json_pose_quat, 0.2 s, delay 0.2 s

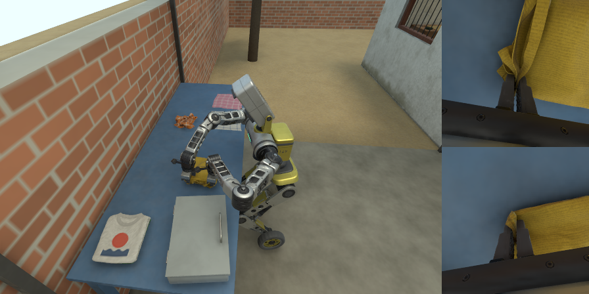R 480 109 18, 8 -14 -99, -27 -96 11, 6. L 346 148 18, 8 -14 -99, -28 -95 11, 6. Base. Camera 376 1002 1013, -8 -76 -65, -99 11 -1
{"right": {"position": [0.480, 0.109, 0.018], "rotation": [0.062, 0.988, -0.135, 0.047], "gripper": 0.006}, "left": {"position": [0.346, 0.148, 0.018], "rotation": [0.062, 0.987, -0.138, 0.049], "gripper": 0.006}, "base": [0.000, 0.000, 0.000]}

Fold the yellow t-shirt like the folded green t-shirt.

{"right": {"position": [0.480, 0.110, 0.014], "rotation": [0.058, 0.988, -0.136, 0.045], "gripper": 0.004}, "left": {"position": [0.346, 0.150, 0.015], "rotation": [0.058, 0.988, -0.138, 0.044], "gripper": 0.005}}
